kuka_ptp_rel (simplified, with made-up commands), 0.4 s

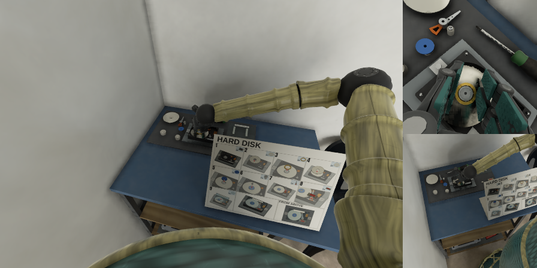R joints 97 38 64 111 50 58 83, 796 -89 62, 56 7 -82, 13 -99 1, 31. Torso joints 671. Base. Head -8 46. Camera 130 -11 701, 69 -9 -72, -13 -99 0

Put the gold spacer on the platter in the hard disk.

PTP_REL {A1 -0.19, A2 0.02, A3 -0.07, A4 0.05, A5 -0.83, A6 0.01, A7 0.42}
GRIP(41.0)
